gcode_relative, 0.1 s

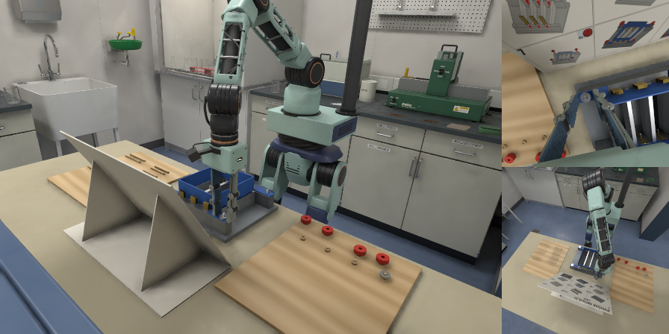R 569 121 80, 1 0 -100, -1 -100 0, 36. Base. Camera 1103 628 521, -72 -57 -40, -63 77 3

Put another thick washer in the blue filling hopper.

G91 G1 X-0.1 Y-0.1 Z11.3 A0.0 B0.0 C0.0 S36.2
